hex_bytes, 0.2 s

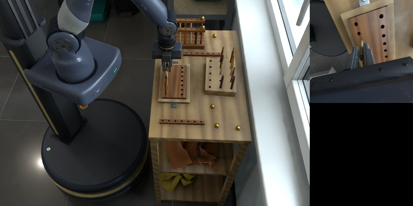R 13 923 860, 0 100 -1, 100 0 -6, 13. Base. Camera 992, -3 80 60, 100 4 0

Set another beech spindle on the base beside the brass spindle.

800800809800800800CD5800800800
